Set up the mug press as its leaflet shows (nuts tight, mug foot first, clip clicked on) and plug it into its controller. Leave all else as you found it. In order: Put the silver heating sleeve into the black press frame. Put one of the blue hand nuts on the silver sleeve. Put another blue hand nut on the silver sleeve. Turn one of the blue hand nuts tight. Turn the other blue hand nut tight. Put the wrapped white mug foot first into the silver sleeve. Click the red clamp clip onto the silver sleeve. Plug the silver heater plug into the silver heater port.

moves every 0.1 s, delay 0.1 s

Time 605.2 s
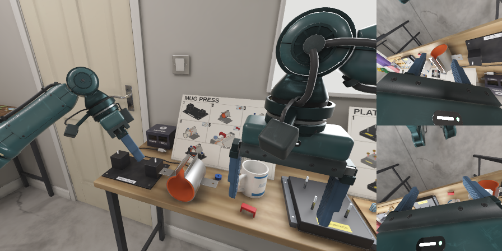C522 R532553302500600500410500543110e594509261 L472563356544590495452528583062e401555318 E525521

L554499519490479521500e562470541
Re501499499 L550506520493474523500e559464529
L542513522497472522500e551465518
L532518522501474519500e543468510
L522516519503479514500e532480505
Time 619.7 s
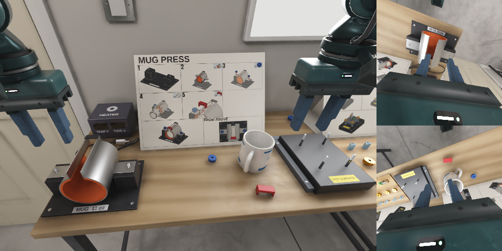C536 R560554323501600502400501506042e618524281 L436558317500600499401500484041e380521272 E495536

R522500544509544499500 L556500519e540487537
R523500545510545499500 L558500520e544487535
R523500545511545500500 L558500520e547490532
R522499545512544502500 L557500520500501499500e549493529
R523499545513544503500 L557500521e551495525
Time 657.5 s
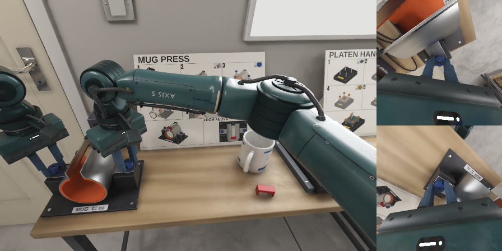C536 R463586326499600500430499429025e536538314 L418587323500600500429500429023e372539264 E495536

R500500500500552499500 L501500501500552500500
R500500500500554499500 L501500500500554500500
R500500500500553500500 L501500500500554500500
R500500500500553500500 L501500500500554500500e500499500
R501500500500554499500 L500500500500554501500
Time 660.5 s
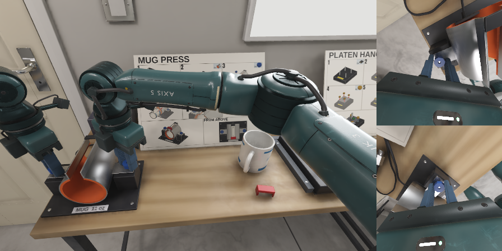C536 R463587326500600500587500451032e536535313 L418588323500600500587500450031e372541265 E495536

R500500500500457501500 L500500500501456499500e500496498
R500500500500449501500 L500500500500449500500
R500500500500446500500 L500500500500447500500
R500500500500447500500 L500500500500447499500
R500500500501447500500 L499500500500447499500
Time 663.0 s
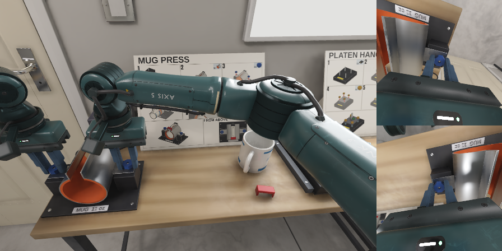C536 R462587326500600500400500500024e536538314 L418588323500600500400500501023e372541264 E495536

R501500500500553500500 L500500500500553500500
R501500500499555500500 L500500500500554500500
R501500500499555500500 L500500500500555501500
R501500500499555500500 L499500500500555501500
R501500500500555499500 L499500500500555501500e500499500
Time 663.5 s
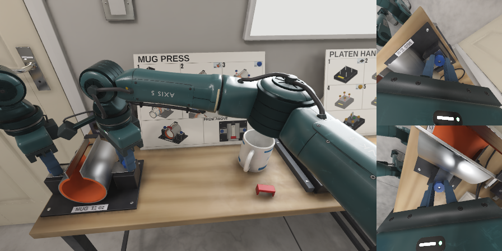C536 R462586326499600500436499577024e536537314 L419587323500600500437500578023e372540264 E495536

R501500499499555499500 L499500501500555501500
R501500499499555499500 L498500501501555501500
R501500499499553499500 L498500501501553501500
R501500499499544499500 L498500502501544501500
R501500499499533499500 L498500502501534501500e501498501
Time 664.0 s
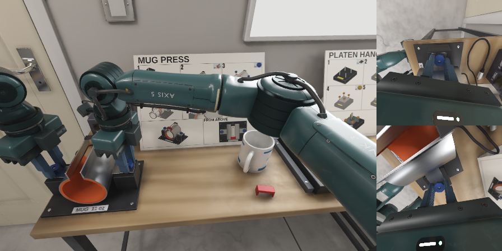C536 R462587326499600501528500596024e536536314 L419588322501600499527500596023e372541264 E495536

R500500499499527500500e501502500 L498500502501529501500
R500500499499527500500 L498500503501528501500
R500500499499527500500 L499500503501527501500
R500500499499525500500 L499500503501526501500e500497500
R500500500500515500500 L499500503501518500500
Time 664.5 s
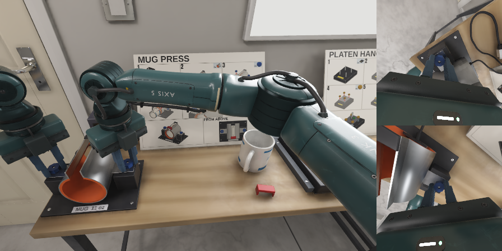C536 R463587326500600500573500568023e537536314 L418587322500600499572501569024e372541264 E495536

R500500500500506500500
L500500502501503500500
hold
hold
R500500500499511500500 L500500502501512500500
R500500500499522500500 L500500502501522500500
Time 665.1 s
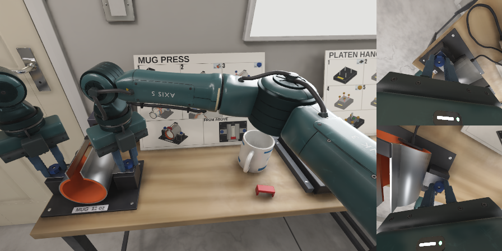C536 R463587326500600500577500563023e536536314 L418588323500600499577500563024e372541264 E495536

R500500500500527500500 L501500501501527500500
R500500500500526500500 L501500500501526500500
R500500500500517500500 L501500500500518500500
hold
hold
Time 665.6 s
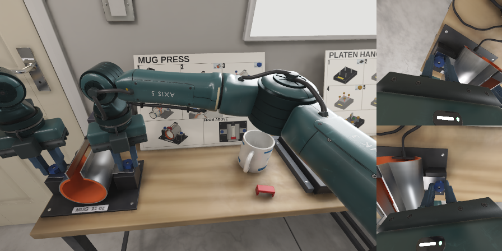C536 R463587326500600500595500532023e537535314 L418588323500600500595500530024e372541264 E495536

hold
R500500500499512500500 L500500501500511500500
R500500500499523500500 L500500501500521500500
R500500500500528500500 L501500500501526500500
R500500500500526500500 L501500500501524500500
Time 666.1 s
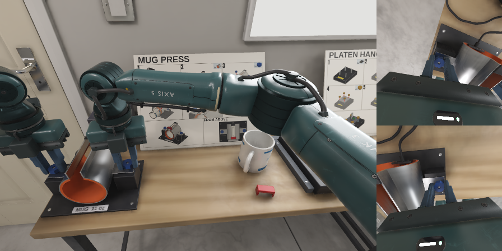C536 R463587326500600500598500518023e536535314 L418588323500600500599500515023e372541264 E495536

R500500500500518500500 L500500500500518500500
L500500500
hold
hold
R501500501500498500510 L500500500500497500510e500496499
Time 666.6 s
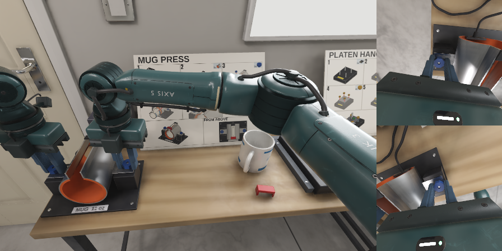C536 R462587326500600500600500495024e536535313 L418588323500600500600500493023e372542264 E495536

R501500501500491500507 L500500500500490500507
R500500500500474500500 L500500500500474500500
R499500499500458500500 L500500499500459500500
R499500499500451500500 L500500500500451500500
R500500500500450500500 L500500500500449499500
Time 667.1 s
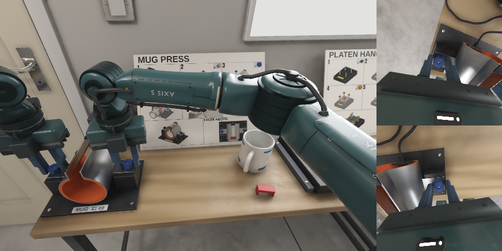C536 R463587326500600500593500538031e536535314 L419587323500600500593500537030e372541264 E495536

R500500500500449500500 L500500500500448499500e500497499
R500500500500448501500 L500500500500449500500
R500500500500449501500 L500500500500449500500
R501500501501452500469 L500500500500452500500
R500500500501470500500 L499500500500470500500
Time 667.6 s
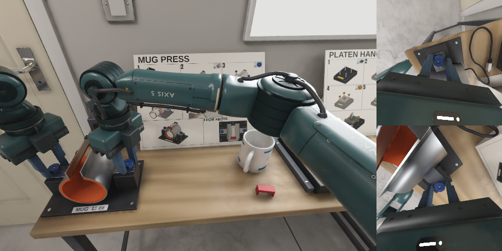C536 R462587326500600500526500597031e536536314 L419587323500600500526500597030e372540264 E495536

hold
R500500499499502500500 L500500500500502500500
R500500499499510500500 L500500500500510500500
R500500499500527500500 L500500500500526500500
R500500499500543500500 L500500500500541500500e501498501
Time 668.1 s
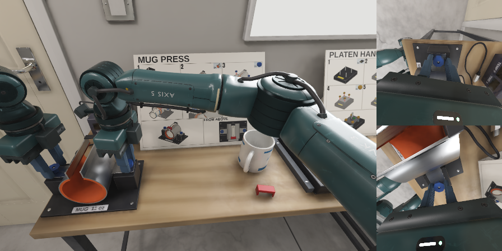C536 R463587326500600500517500599025e536536314 L418588323500600500519500598030e372541264 E495536

R500500499499550500500 L500500500500548500500
R500500499499551500500e501501500 L500500500500548500500
R500500500500542500500 L500500499500541500500
R500500500500533500500 L500500500500532500500
R500500500499530500500 L500500500500528501500
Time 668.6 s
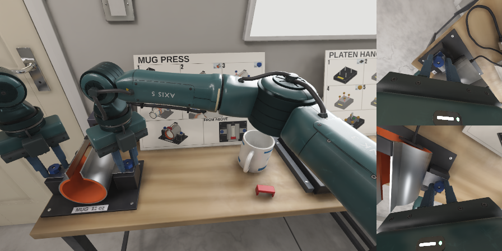C536 R463587326500600500578500562024e537536314 L418588323500600500580500560030e372541264 E495536

R500500500499527500500 L500500500500525501500
R500500500500518500500 L500500500500516500500
hold
hold
hold
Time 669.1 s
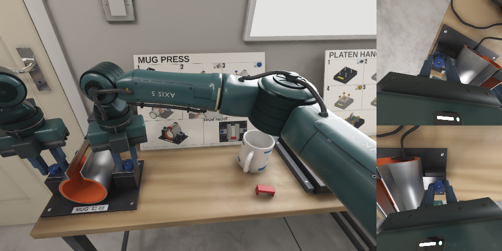C536 R463587326500600500595500531025e537536314 L418588323500600500596500530030e372541264 E495536

R500500501500511500500 L500500500500510500500e500495499
R500500501500522500500 L500500500500521500500
R500500500500527500500 L500500500500526500500
R500500500500525500500 L500500500500525500500
R500500500500515500500 L500500500500516500500
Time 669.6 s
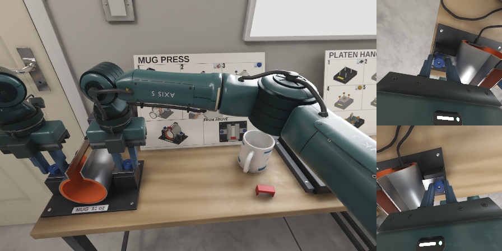C536 R462587326500600500600500503024e537535314 L418588323500600500600500502030e372541264 E495536

R500500501499508500500
hold
hold
R501500501500502500511 L500500500500500500503
hold
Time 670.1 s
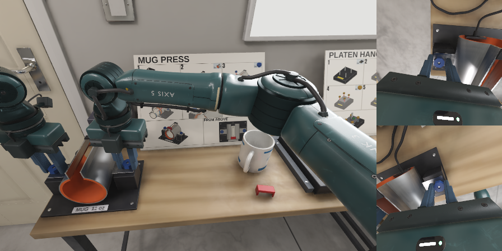C536 R462587326500600500600500494023e536535314 L418588323500600500600500492030e372541264 E495536

hold
hold
hold
hold
R501488500 L499488500
R503474501 L496475500
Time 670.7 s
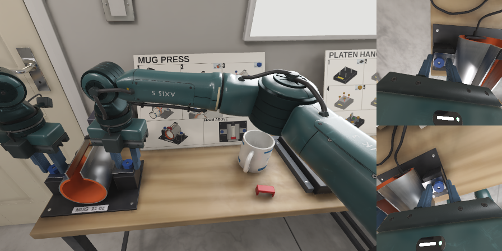C536 R463587326500600500600500493034e537535314 L418588323500600500600500492033e372541264 E495536

R512462501 L490466499
R520456502 L483465498
R518453502 L483471498
R511455501 L488481499
R505466500500500499500e501475493 L493492499
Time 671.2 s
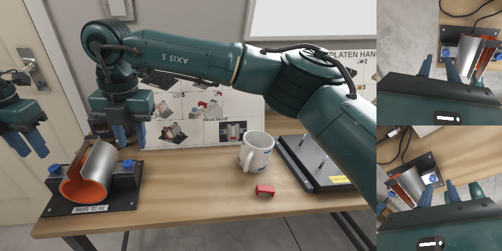C536 R469565327499600500600501492034e542523313 L412571322501600500600499492033e371536262 E495536

R502478500e499480494
R500489500 L500500500
hold
hold
hold
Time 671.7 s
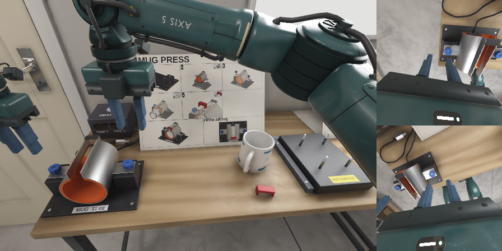C536 R470557327500600500600500492034e542518311 L411570322500600500600499492033e371536262 E495536

B500501500
B495504500
B487511500
B476518500
B468525499
B461530499
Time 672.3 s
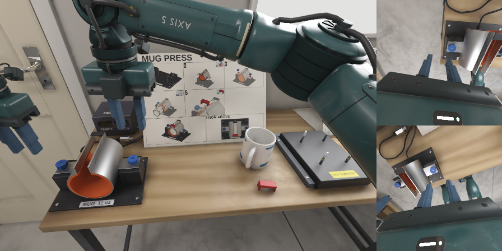C536 R470557327500600500600500492034e541518311 L411570322500600500600500492033e371536262 E495536

B457533499
B455534500
B456533499
B459531499
B464527499
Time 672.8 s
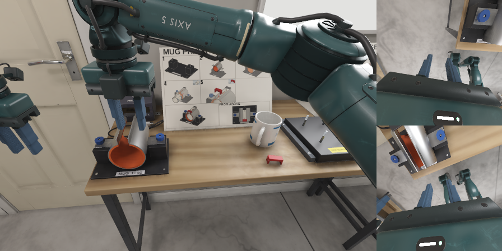C536 R470557327500600500600500492034e542518311 L411570322500600500600500492033e371536262 E495536

B471522500
B480515500
B491507500
hold
hold
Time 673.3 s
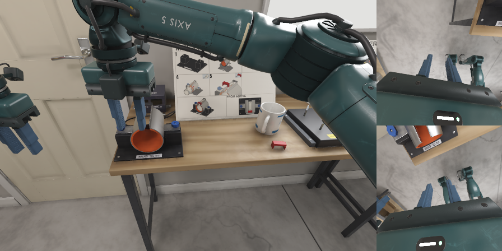C536 R470557327500600500600500492034e542518311 L411570322501600500600499492033e371536262 E495536

hold
hold
hold
R511501506500493500496
R523503513500484500500
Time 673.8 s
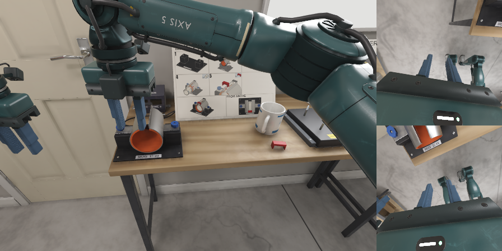C536 R470557327500600500600500493034e543518311 L411570322500600500600500492033e371536262 E495536

R537505521500474500500
R545506526500467500500e540502503
R550507530500464500500e543501501
R552506530500463500500
R553507530500462500500
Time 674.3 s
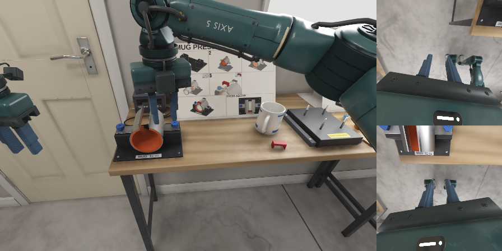C536 R489559338500600500592500538030e558520313 L411570322501600500600499492033e371536262 E495536

R552508530500462500500
R551507530500462500500
R552507530501462500500
R552507530501462500500
R552507530500462500500
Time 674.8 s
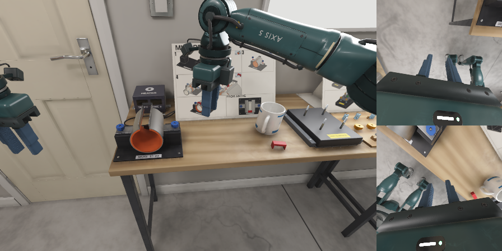C536 R520564355500600500541500591030e580527311 L411571322501600500600499492033e371536262 E495536

R551507530500463500500
R552507529501462500500
R552507530501462500500
R552507530501462500500
R551507530501462500500
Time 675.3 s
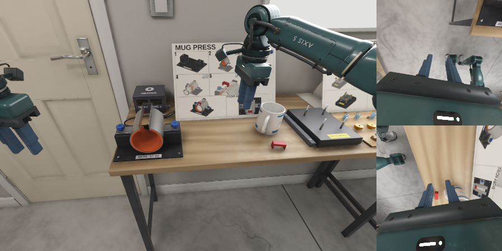C536 R548568370499600500474500597030e587530309 L411571322500600500600500492033e371536262 E495536

R550507529501463500500
R545507527501466499500
R539506523501470499500
R529504517501478499500
R519503511501485500500
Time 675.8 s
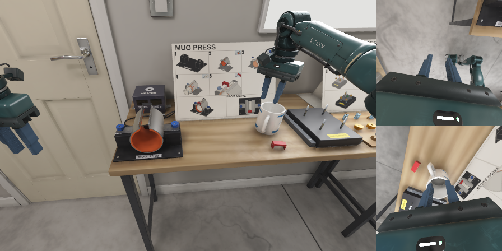C536 R570571382500600500427500568030e583531310 L411571322500600500600500492033e371536262 E495536

R508501506
hold
R499500501500500499500
hold
hold
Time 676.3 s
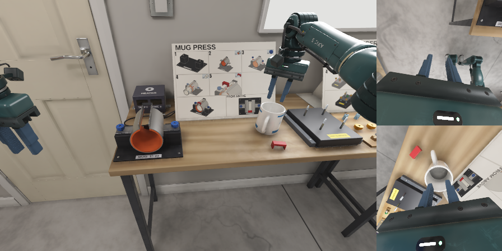C536 R575572385500600500419500558030e579530312 L411571322500600500600500492033e371536262 E495536

hold
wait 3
R501500501
hold
hold
hold
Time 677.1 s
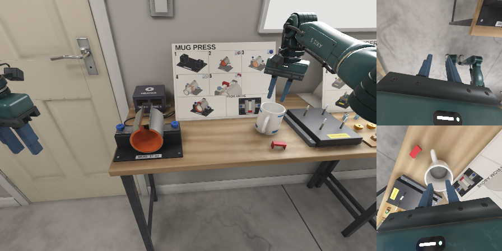C536 R576572386500600500419500558030e578530312 L411571322500600500600500492033e371536262 E495536

R500510500500499500500
R501521500
R502529500
R501530500
R500530500
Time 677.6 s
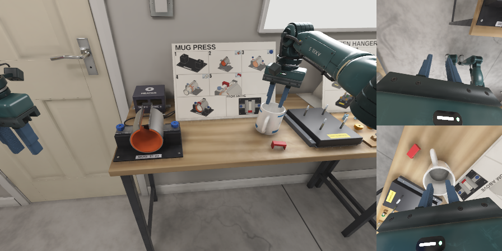C536 R576579386500600500418500557030e581534311 L411571322500600500600500492033e371536262 E495536

R500529500
R500524500
R500519500
R500510500
R500503500500499500530
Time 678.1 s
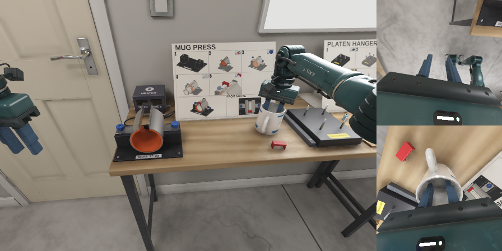C536 R576593385500600500418500557030e583541311 L411571322500600500600500492033e371536262 E495536

R500500500
R500501500500500500500
hold
hold
hold
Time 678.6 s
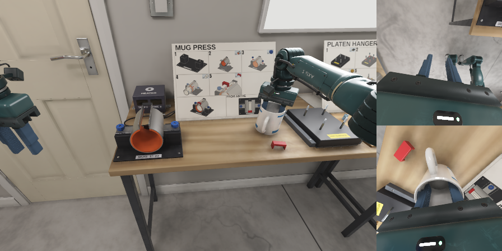C536 R576593386500600500418500557043e583541311 L411571322500600500600500492033e371536262 E495536

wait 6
R500493500
R500484500
R500472500
R499465500
R500465500
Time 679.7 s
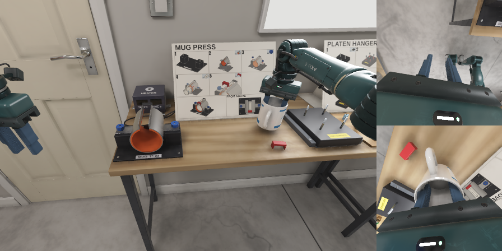C536 R576584385500600500418500557043e582537311 L411571322500600500600500492033e371536262 E495536

R500470500
R500478499
R499485499
R500493500
hold
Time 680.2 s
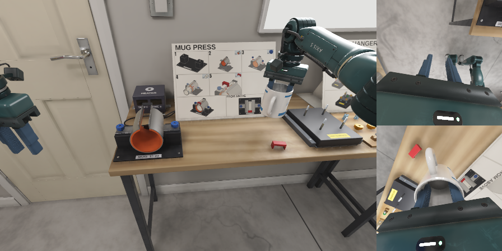C536 R576574385500600500418500557044e580532311 L411571322500600500600500492033e371536262 E495536

R500499500
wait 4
B498502500
B496504500
B495505500
B494505499
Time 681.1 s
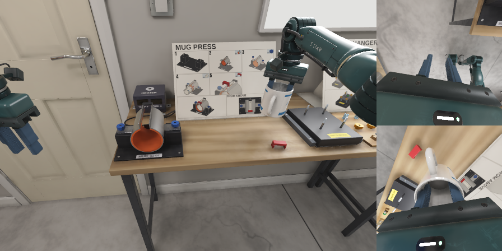C536 R576574385500600500418500557044e579532311 L411571322500600500600500492033e371536262 E495536

B494506499
B493506499
B493507500
B492507500
B492507500
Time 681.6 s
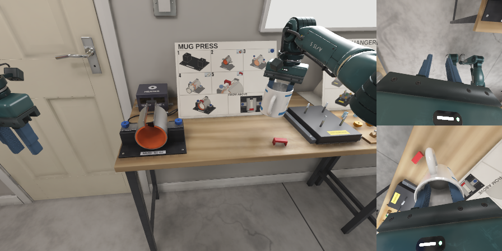C536 R576574385500600500418500557044e579532311 L411571322500600500600500492033e370536261 E495536

B492507499
B493507499
B493506499
B494505500
B495505500
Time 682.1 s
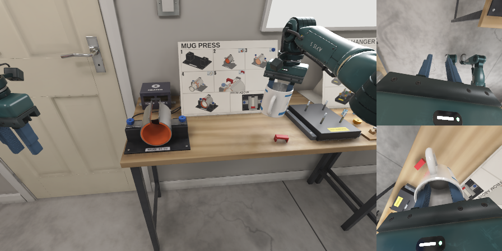C536 R576574385500600500418500557044e579532311 L411571322500600500600499492033e371536262 E495536

B496504500
B497503500
hold
hold
hold
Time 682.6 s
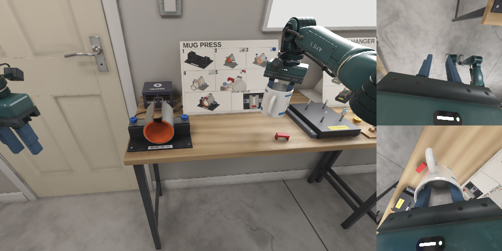C536 R576574385500600500418500557044e579532312 L411571322500600500600500492033e371536262 E495536

R500500500
hold
hold
hold
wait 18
R489493504503498504500
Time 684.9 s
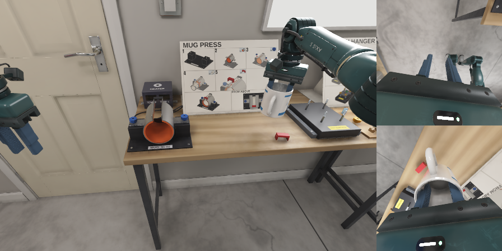C536 R576574386500600500418500557044e579532312 L411571322500600500600500492033e371536262 E495536

R476487508506497509500
R460484511509496514500
R451485510511495517500
R445485506512495520500
R444482501511496521500
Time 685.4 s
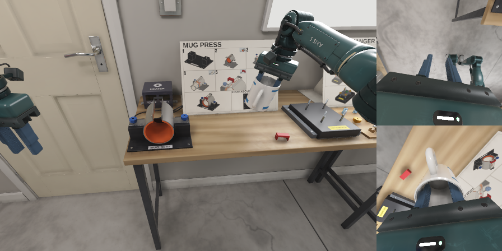C536 R561569390482598512417479551044e581532311 L411571322500600500600500492033e371536262 E495536

R443479496509497522500
R442477492507497523500
R444476486505498523500
R444473482504498524500
R447471476502498524500
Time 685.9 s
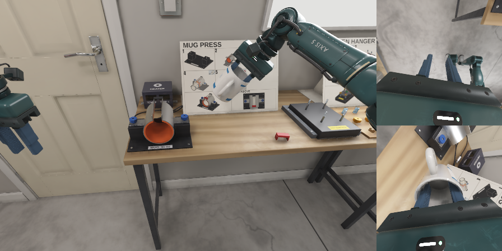C536 R528558387442578525433438540044e589540308 L411571322500600500600499492033e371536262 E495536

R448470472500499524500
R451469468497499524500
R453468465495499525500
R457468463493499525500
R459468460491500525500
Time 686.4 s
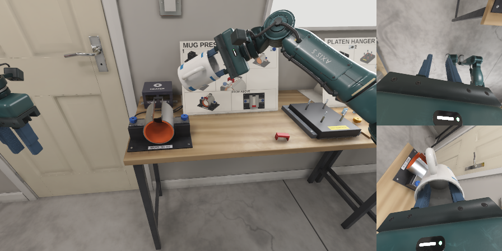C536 R504544373417550523461417540044e592546307 L411571322501600500600499492033e371536262 E495536

R461468457487500525500e506513495
R464470455484500525500
R466472455480501526500
R469475456477502526500
R479483468481502519500
